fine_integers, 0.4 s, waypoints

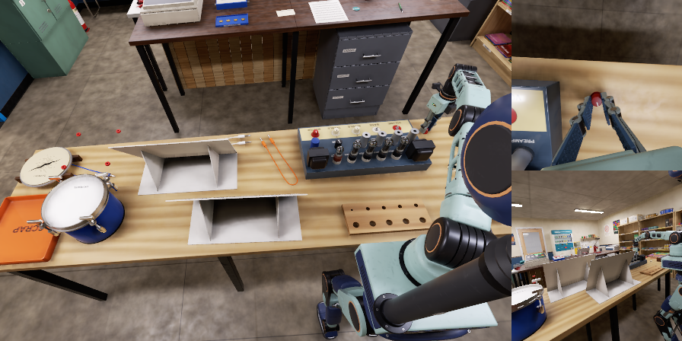R 658 -324 27, 1 -1 -100, 32 -95 1, 21. Base. Camera -153 432 945, 57 2 -82, -5 -100 -6
65788,-32437,2744,30887,4999,137,2119,0,0,0

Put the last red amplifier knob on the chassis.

65462,-31142,6653,30903,4521,48,1140,10,-11,0
